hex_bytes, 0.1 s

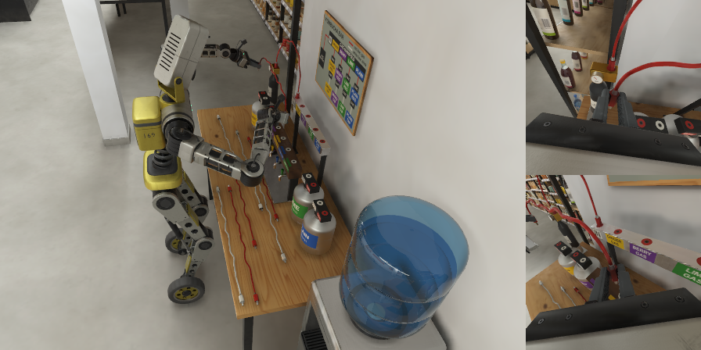R 136 976 1500, 43 47 77, 88 -2 -48, 16. L 12 980 2001, 87 46 20, 20 6 -98, 16. Base. Camera 1321, 3 67 74, 100 -4 0

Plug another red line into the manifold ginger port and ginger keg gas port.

89082487F7BC858826FF07FA87082284785E7A8FFF800800800
